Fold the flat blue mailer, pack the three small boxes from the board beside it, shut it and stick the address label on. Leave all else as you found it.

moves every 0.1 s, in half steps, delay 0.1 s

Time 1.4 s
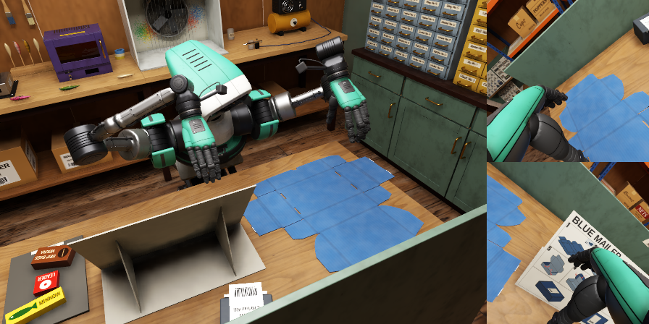C535 R466634443500600500537499407096t515488623i521606624m504606625r487607622l472604602e380622459 L561625462499600501462499592096t515512623i521394624m504394625r487393622l472396602e577629546

hold
R499494501 L499494501
R499482504e506496494 L499480504e502498490
R498468507499500499500e507486493 L497464506497500500500e500488486
R498454507e506472500 L497454506e497474491
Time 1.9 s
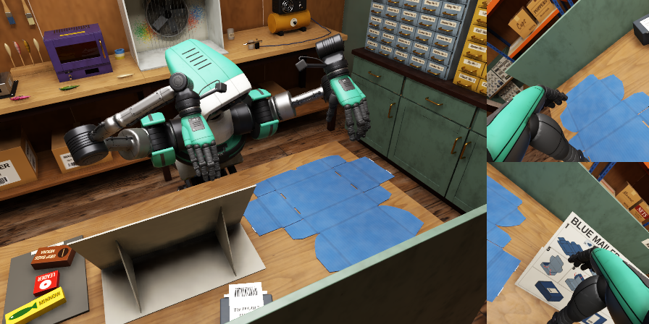C535 R466630444501600499537499407096t515488623i521606624m504606625r487607622l472604602e381621458 L561620463499600500462500592096t515512623i521394624m504394625r487393622l472396602e577628544

R497448506497500500500e507466502 L498448507e493468490
R499442501e510460504 L499442504e489462486
R500448500e506456509 L500446500e490458493
R500456500e498458510 L500456500e492460500
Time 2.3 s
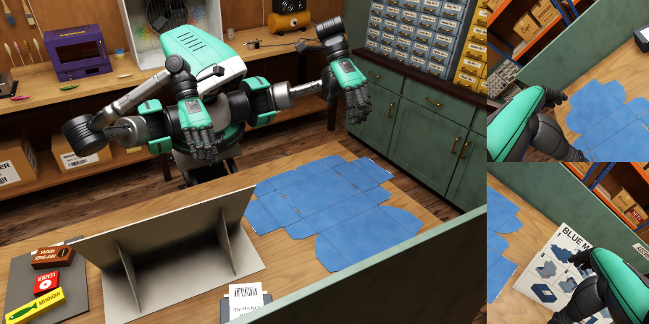C535 R466619445501600498537498407096t515488623i521606624m504606625r487607622l472604602e382613459 L560609464499600499462500592096t515512623i521394624m504394625r487393622l472396602e575620542

R500458500e497458511 L500458500499500499500e493458504
R500458500e498458510 L500458500e491460503
R500456500e500458511 L500456500e492458500
R500458500e500458511 L499458499e489460500
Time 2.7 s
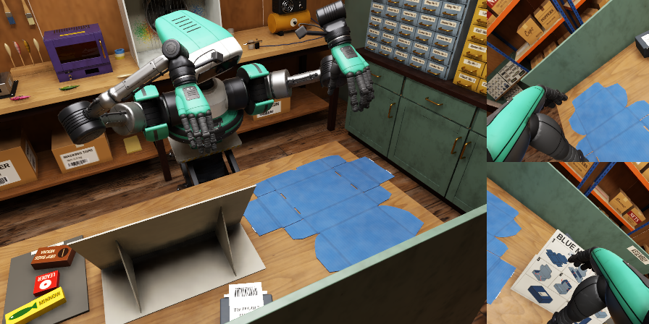C535 R466610445501600498537498407096t515488623i521606624m504606625r487607622l472604602e382604462 L560600464500600499462501592096t515512623i521394624m504394625r487393622l472396602e573611543

R500464500e498464510 L499464499e490464498
R500466500e500466508 L501468499e492468500
R501466499e498464510 L501468499e492466500
R501466499e500466508 L500466500500500500500e490468498
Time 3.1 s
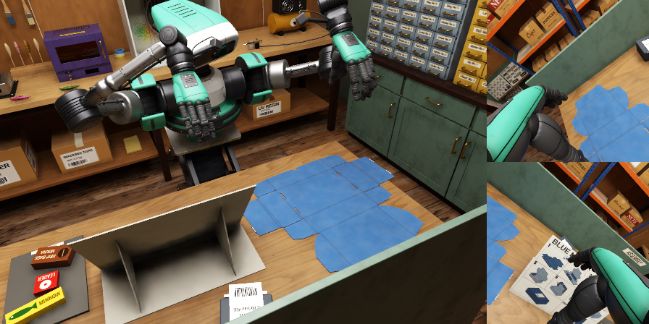C535 R466603444501600498537498407096t515488623i521606624m504606625r487607622l472604602e382598463 L560593463500600499462501592096t515512623i521394624m504394625r487393622l472396602e572606543

R500466500e501468507 L500466500e492468497
R499466499e500466508 L500464497e489466497
R500466497501500501500e500466508 L500466497501500501500e489468494
R500470497e501470507 L501472499e487476493
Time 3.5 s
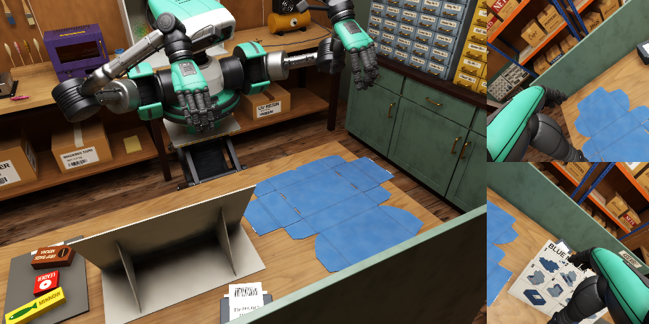C535 R466595444500600499537499407096t515488623i521606624m504606625r487607622l472604602e382589465 L560585463499600500462500592096t515512623i521394624m504394625r487393622l472396602e569597542

R501474499e500472506 L503476497e492478494
R501484499e499478504 L501484496e493484496
R501494499501500499500e500492500 L500494497501500499500e494498491
Le496506493
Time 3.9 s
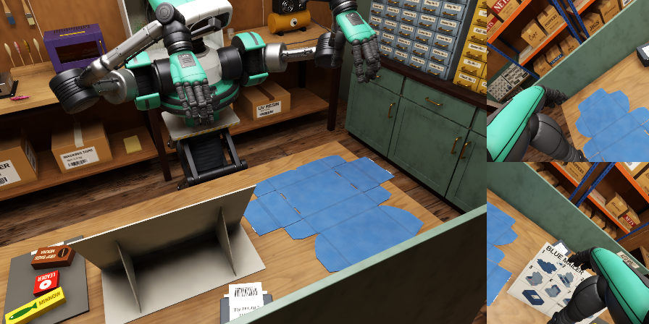C535 R466591444500600499537499407096t515488623i521606624m504606625r487607622l472604602e382585466 L561582463499600500462500592096t515512623i521394624m504394625r487393622l472396602e568594541

R500502497
hold
hold
hold
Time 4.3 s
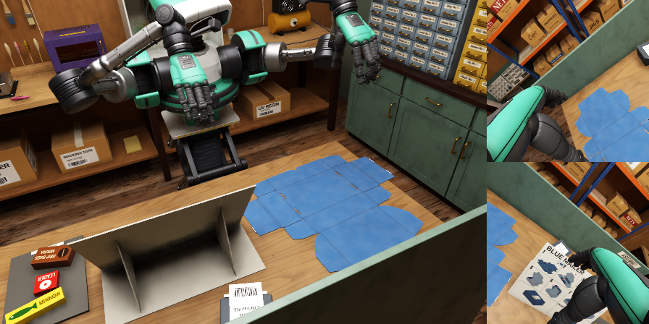C535 R467592443501600500537500407096t515488623i521606624m504606625r487607622l472604602e382585466 L561582462499600501462499592096t515512623i521394624m504394625r487393622l472396602e567595540

B498503499
B495509499
B492515497
L506498509499500501500 B488521496
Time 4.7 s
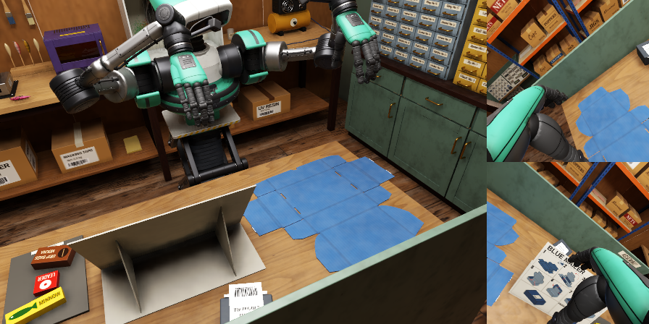C535 R468592445501600500537500407096t515488623i521606624m504606625r487607622l472604602e384585469 L562582464500600501462499593096t515512623i521394624m504394625r487393622l472396602e569595543

B485528495
B482533495
B480537494
B477541493
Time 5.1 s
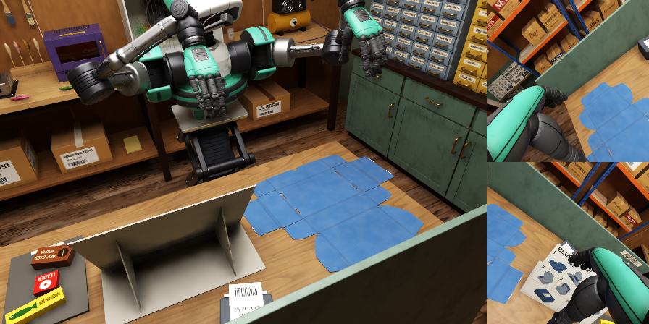C535 R476592457501600500536499407096t515488623i521606624m504606625r487607622l472604602e392585482 L571582474499600500464499593096t515512623i521394624m504394625r487393622l472396602e579595552

B475545492
L503498503 B474547492
B474548492
B474549492
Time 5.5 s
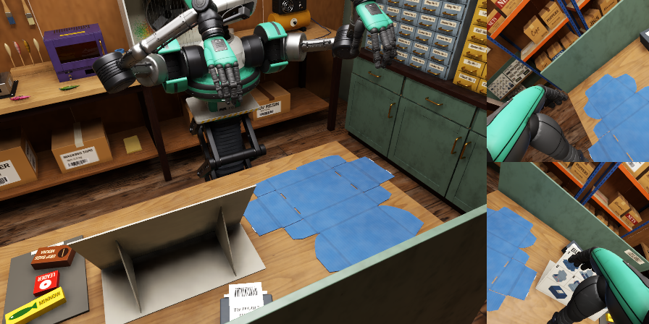C535 R487592474501600500533499406096t515488623i521606624m504606625r487607622l472604602e404585500 L582582489499600500466499594096t515512623i521394624m504394625r487393622l472396602e592595566

B474548492
B474547492
B475545492
B477542492
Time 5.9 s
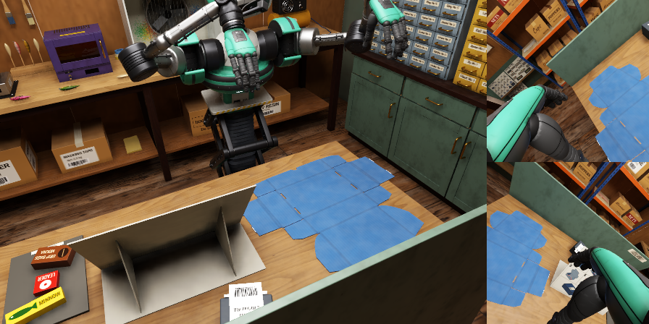C535 R499592490501600500531499405096t515488623i521606624m504606625r487607622l472604602e416585518 L595582503499600500468499595096t515512623i521394624m504394625r487393622l472396602e606595580

B480537493
B482533495
B485528496
B488522496
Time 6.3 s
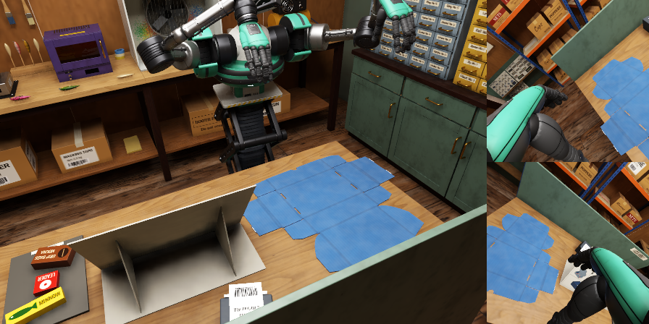C535 R508592501501600499530499405096t515488623i521606624m504606625r487607622l472604602e424585529 L603582512499600500470499595096t515512623i521394624m504394625r487393622l472396602e615595588

B491516497
B494509498
hold
hold
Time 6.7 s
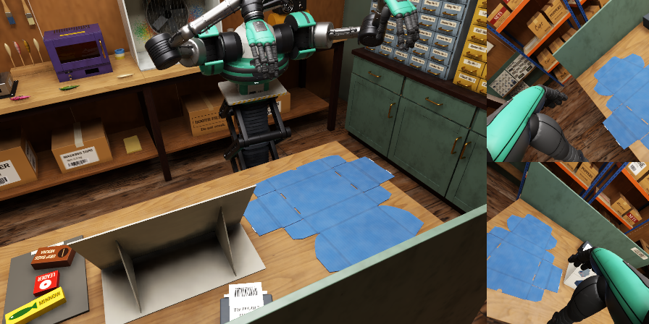C535 R511591506501600499529499404096t515488623i521606624m504606625r487607622l472604602e429585536 L607582517499600500470500596096t515512623i521394624m504394625r487393622l472396602e620595593

hold
hold
hold
hold
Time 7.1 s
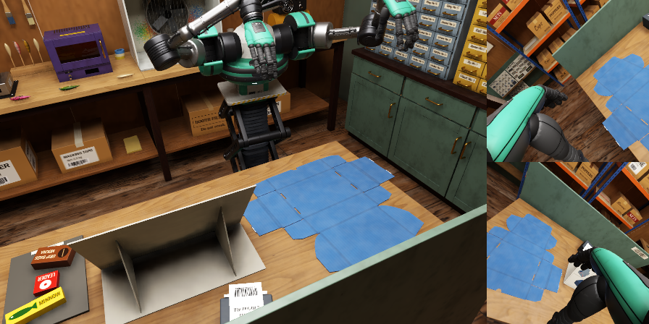C535 R511592505501600500529499404096t515488623i521606624m504606625r487607622l472604602e429585536 L607582516499600500470499596096t515512623i521394624m504394625r487393622l472396602e620595593

hold
hold
hold
hold
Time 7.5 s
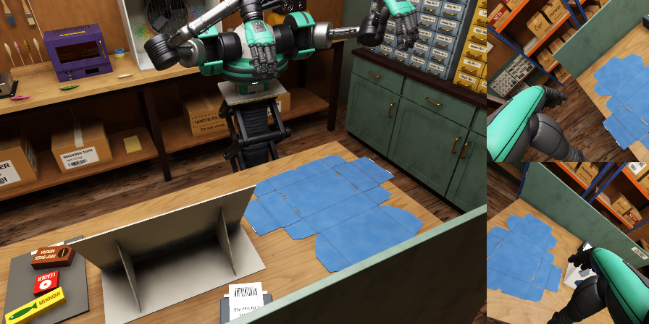C535 R511592505501600500529499404096t515488623i521606624m504606625r487607622l472604602e429585536 L607582516499600500470499596096t515512623i521394624m504394625r487393622l472396602e620595593

hold
Lt511493502i500495498m500498500
Lt543468499i502485493m500490498r499495498l499499499
Lt559437483i504470481m500476494r498486495l496494496
Lt544415463i505471479m500462483r497472485l492487490
